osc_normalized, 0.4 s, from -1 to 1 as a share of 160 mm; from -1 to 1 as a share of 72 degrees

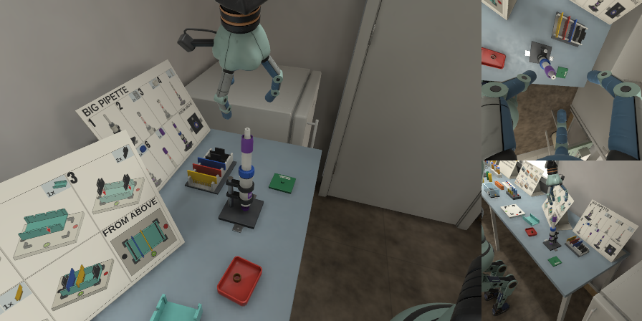R 384 -256 347, 7 -34 -94, -29 -91 31, 90, tips 0 -53 147, 46 26 146, -46 26 146. Camera 246 235 574, 22 -77 -61, -96 -28 1

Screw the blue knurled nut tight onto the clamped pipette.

[-0.053, -0.060, 0.123, -0.045, -0.027, 0.171, -0.27, 0.000, 0.000, 0.000, 0.000, 0.000, 0.000, 0.000, 0.000, 0.000]
